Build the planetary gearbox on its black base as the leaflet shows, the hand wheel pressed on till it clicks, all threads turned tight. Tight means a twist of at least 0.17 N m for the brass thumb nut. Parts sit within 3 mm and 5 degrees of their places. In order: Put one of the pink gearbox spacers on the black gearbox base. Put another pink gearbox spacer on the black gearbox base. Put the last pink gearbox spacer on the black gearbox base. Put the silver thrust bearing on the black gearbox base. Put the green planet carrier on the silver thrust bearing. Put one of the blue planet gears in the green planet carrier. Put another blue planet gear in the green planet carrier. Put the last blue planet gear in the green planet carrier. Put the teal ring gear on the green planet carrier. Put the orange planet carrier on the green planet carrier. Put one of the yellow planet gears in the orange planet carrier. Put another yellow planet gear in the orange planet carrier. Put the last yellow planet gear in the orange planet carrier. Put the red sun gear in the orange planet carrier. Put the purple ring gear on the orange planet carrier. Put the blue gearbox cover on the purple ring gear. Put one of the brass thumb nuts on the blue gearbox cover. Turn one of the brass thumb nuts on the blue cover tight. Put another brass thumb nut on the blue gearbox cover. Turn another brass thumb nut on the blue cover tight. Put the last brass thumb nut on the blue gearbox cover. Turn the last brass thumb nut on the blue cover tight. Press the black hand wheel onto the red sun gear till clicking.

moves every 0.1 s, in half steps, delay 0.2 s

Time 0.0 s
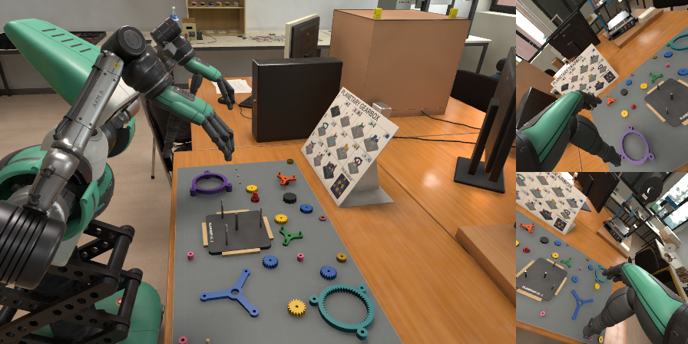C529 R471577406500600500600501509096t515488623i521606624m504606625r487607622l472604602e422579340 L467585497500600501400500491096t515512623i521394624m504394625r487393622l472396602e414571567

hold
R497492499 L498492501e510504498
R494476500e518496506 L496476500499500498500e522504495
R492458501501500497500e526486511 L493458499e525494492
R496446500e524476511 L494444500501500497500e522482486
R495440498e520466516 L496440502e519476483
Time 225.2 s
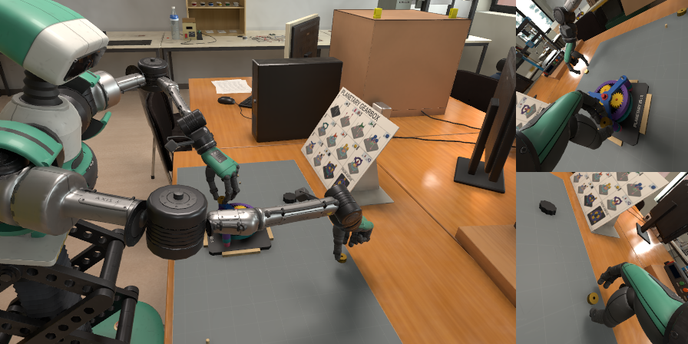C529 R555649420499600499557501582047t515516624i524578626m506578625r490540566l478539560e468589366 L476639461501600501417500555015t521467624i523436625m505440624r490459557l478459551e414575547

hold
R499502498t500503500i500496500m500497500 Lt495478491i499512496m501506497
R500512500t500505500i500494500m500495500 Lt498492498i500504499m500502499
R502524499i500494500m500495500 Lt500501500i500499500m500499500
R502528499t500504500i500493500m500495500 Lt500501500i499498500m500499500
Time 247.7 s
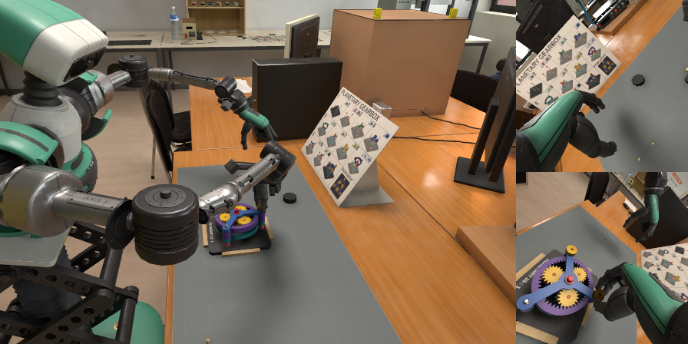C529 R505638449500600498494502600015t514532624i524563625m505562624r490540562l479539556e467582357 L501631525500600501401500512067t515494624i524412625m506413625r490460566l479461560e397574554

R499498503502578499500t504524491i498488496m500491496l500500498
R499498503500578500500t504520493i498490497m500493497r500501498l500501498e500478504
R499498503500582500500t504518494i498491497m500494497l500501498
R500498504499588498500t504516495r499501498
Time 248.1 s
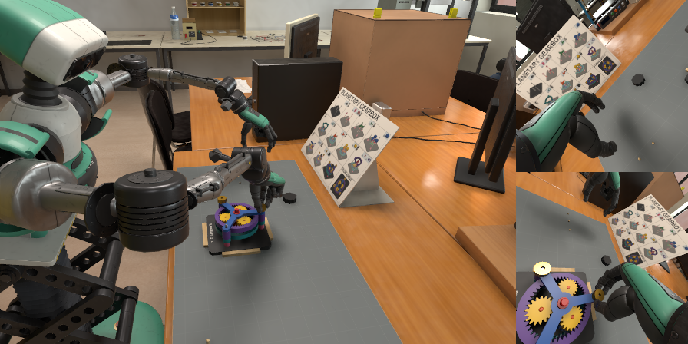C529 R505638449500600499551501586015t514532624i524563625m506562624r491540559l479540553e465571351 L501631525500600501401500512067t515494624i524412625m506413625r490460566l479461560e397574554

R500498504499598498500r499501499l500501499
R502498504499612498500t504519494i498490497m500492497e519498575
R502498504499620498500t505522492i498489496m499491496r500502499l500501499
R503498503497624499500t505524491i498488496m499490496e514506609
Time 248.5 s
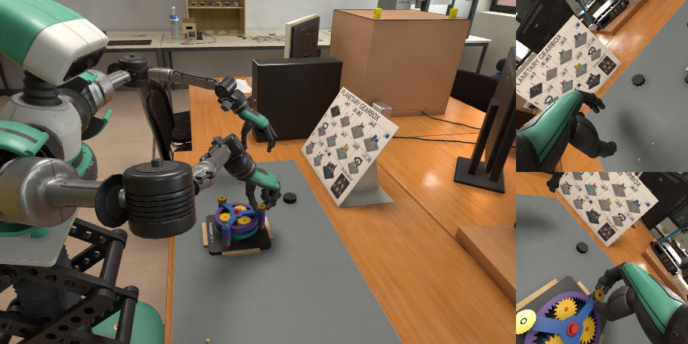C529 R504638449499600500593501536016t514532624i524563625m506563624r490541557l478541552e467570356 L501631525500600501401500512067t515494624i524412625m506413625r490460566l479461560e397574554

R503498503497624499500
R503498501497624499500e498522614
R503498501498624501500t506525491
R503498501498624501500e482524605
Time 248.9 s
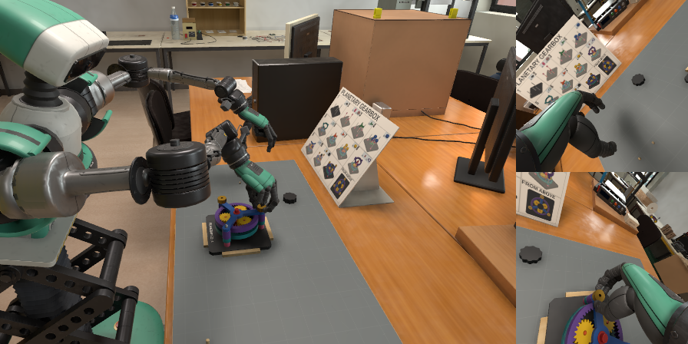C529 R504638449500600500588500452015t513532624i524562625m505562624r490543556l478542551e469572376 L501631525500600501401500512067t515494624i524412625m506413625r490460566l479461560e397575554

R502498499498594501500
R502498499497546499500t507523492i498490497m500492497
hold
Rt507521493
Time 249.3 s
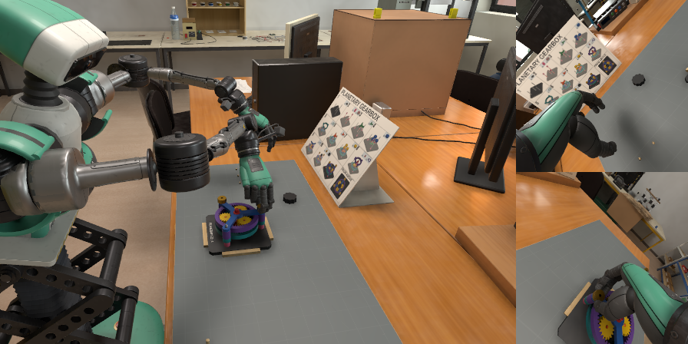C529 R505638449501600500533500406015t513532624i524562625m505562624r490543556l478542551e467576395 L501631525500600501401500512067t515494624i524412625m506413625r490460566l479461560e397574554

Rt506519494i498490497m500493497
R502498499498498501500t503509498i499495499m500497499
R502498499498490501500t499500500i501500500m500501500
R502498499499460503500t500499500i500501500
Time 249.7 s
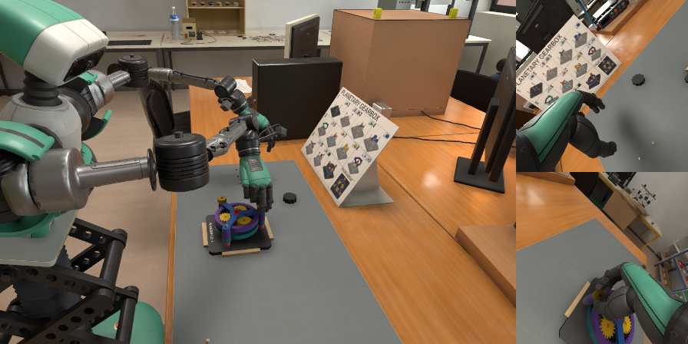C529 R505638449501600499532499405016t514531624i524563625m505562625r490543556l478542551e466577396 L501631525500600501401500512067t515494624i524412625m506413625r490460566l479461560e397574554

R502500499499418503500t500499500i500502500m500502500e513472438
R501500497500390500500t501499500i500503500m500502500
R497498497500380500500i500501500e510466400
R497498497498378501500t499501499m500500499
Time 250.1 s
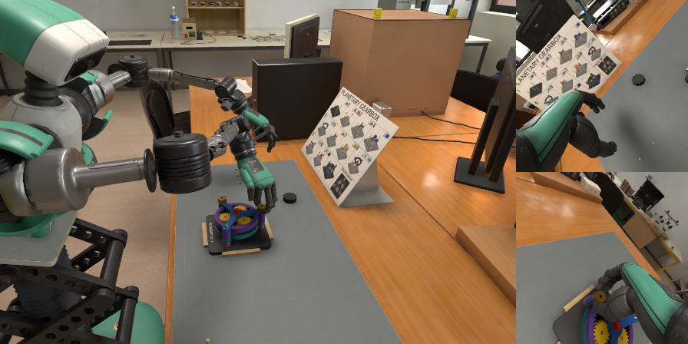C529 R505638449501600499566499425021t514528625i524564625m505565625r490543556l478542551e468574390 L501631525500600501401500512067t515494624i524412625m506413625r490460566l479461560e397574554

R497500499498380501500m500499500e496480398
R499500498501380502500
R499498498501380502500e484500400
R499498498500388500500
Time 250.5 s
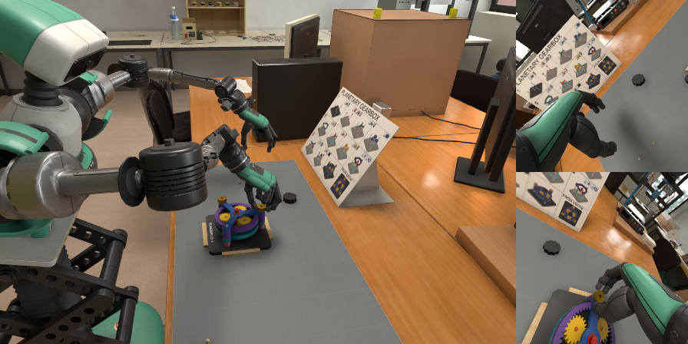C529 R505638449500600499600500502022t514528624i524565625m505565625r490543556l478542551e469569369 L501631525500600501401500512067t515494624i524412625m506413625r490460566l479461560e397574554

R500498500500402500500e486494452
R503498501502414499500t501499500r500499502l500499502
R503496501503420501500
R502500499501422502500l501499502
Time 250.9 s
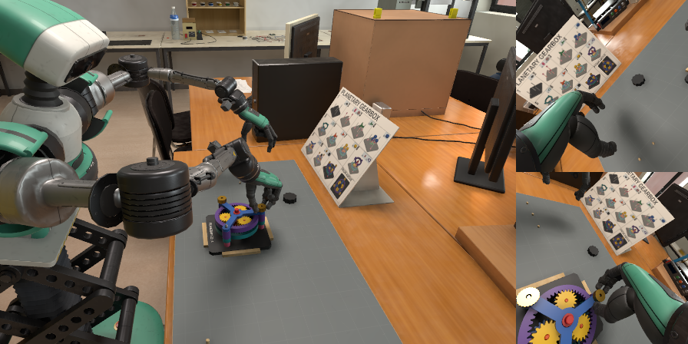C529 R504638449500600498570501571022t513528624i524565625m505565625r490543556l478542551e466568354 L501631525500600501401500512067t515494624i524412625m506413625r490460566l479461560e397575554

R504498500501422502500m501500500r500500502l500500502
R503500501500418500500e510564518
R501500502500410500500i500501500m501501500r500500503l500500502
R500502500500402500500r500500503
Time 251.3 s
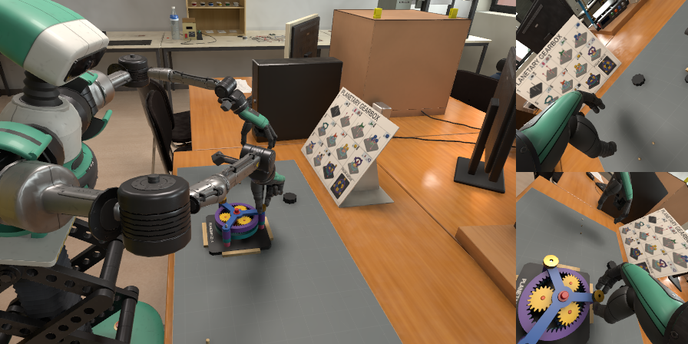C529 R505638449499600499521501598023t514527624i524565625m506565625r490542559l478541554e466574351 L501631525500600501401500512067t515494624i524412625m506413625r490460566l479461560e397574554

R500500500500392500500l500500502
R498500501500384500500r500500502e515514617
R499500503500380500500r500500502l500500502
R499496503500390500500
